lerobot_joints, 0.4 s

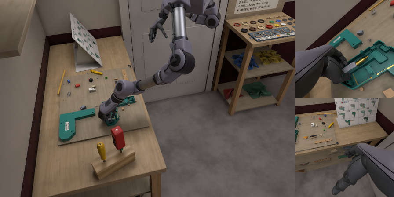R joints -29 1 136 -157 91 -165, 222 -64 1049, -37 43 -82, 92 6 -39, 96, tips 15 -12 123, 26 105 124, 5 106 125, -16 106 122, -40 102 103. L joints -37 46 91 1 -30 71, 277 583 905, 0 0 -100, -81 -58 0, 24, tips 15 -27 124, 22 -66 125, 5 -66 125, -11 -40 66, -27 -38 60. Torso joints 730. Base. Camera -276 1306 1846, 29 -67 -68, -93 -37 -4
{"right_j1.pos": -28.8, "right_j2.pos": 1.2, "right_j3.pos": 136.2, "right_j4.pos": -156.7, "right_j5.pos": 90.7, "right_j6.pos": -165.2, "right_grip.pos": 100, "right_thumb_x.pos": 15.0, "right_thumb_y.pos": -12.0, "right_thumb_z.pos": 123.1, "right_index_x.pos": 25.9, "right_index_y.pos": 105.4, "right_index_z.pos": 124.4, "right_middle_x.pos": 5.0, "right_middle_y.pos": 106.3, "right_middle_z.pos": 125.3, "right_ring_x.pos": -16.1, "right_ring_y.pos": 106.2, "right_ring_z.pos": 121.7, "right_little_x.pos": -39.7, "right_little_y.pos": 102.0, "right_little_z.pos": 103.2, "left_j1.pos": -37.1, "left_j2.pos": 46.5, "left_j3.pos": 90.7, "left_j4.pos": 1.1, "left_j5.pos": -30.0, "left_j6.pos": 71.2, "left_grip.pos": 25, "left_thumb_x.pos": 14.5, "left_thumb_y.pos": -27.4, "left_thumb_z.pos": 124.1, "left_index_x.pos": 22.2, "left_index_y.pos": -66.2, "left_index_z.pos": 124.8, "left_middle_x.pos": 5.0, "left_middle_y.pos": -66.4, "left_middle_z.pos": 125.2, "left_ring_x.pos": -11.3, "left_ring_y.pos": -40.3, "left_ring_z.pos": 65.7, "left_little_x.pos": -27.0, "left_little_y.pos": -37.6, "left_little_z.pos": 59.9, "t1.pos": 730.4, "forward.pos": 0.0, "left.pos": 0.0, "turn_left.pos": 0.0}

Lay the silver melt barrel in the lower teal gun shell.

{"right_j1.pos": -28.8, "right_j2.pos": 1.3, "right_j3.pos": 136.2, "right_j4.pos": -156.6, "right_j5.pos": 90.7, "right_j6.pos": -165.2, "right_grip.pos": 100, "right_thumb_x.pos": 15.0, "right_thumb_y.pos": -12.0, "right_thumb_z.pos": 123.1, "right_index_x.pos": 25.9, "right_index_y.pos": 105.4, "right_index_z.pos": 124.4, "right_middle_x.pos": 5.0, "right_middle_y.pos": 106.3, "right_middle_z.pos": 125.3, "right_ring_x.pos": -16.1, "right_ring_y.pos": 106.2, "right_ring_z.pos": 121.8, "right_little_x.pos": -39.7, "right_little_y.pos": 102.0, "right_little_z.pos": 103.2, "left_j1.pos": -36.6, "left_j2.pos": 45.9, "left_j3.pos": 90.3, "left_j4.pos": 1.1, "left_j5.pos": -29.9, "left_j6.pos": 70.6, "left_grip.pos": 18, "left_thumb_x.pos": 14.8, "left_thumb_y.pos": -30.6, "left_thumb_z.pos": 124.0, "left_index_x.pos": 22.2, "left_index_y.pos": -63.2, "left_index_z.pos": 124.8, "left_middle_x.pos": 5.0, "left_middle_y.pos": -62.9, "left_middle_z.pos": 124.7, "left_ring_x.pos": -11.6, "left_ring_y.pos": -40.7, "left_ring_z.pos": 65.1, "left_little_x.pos": -27.1, "left_little_y.pos": -37.6, "left_little_z.pos": 59.9, "t1.pos": 730.4, "forward.pos": 0.1, "left.pos": 0.0, "turn_left.pos": 0.0}
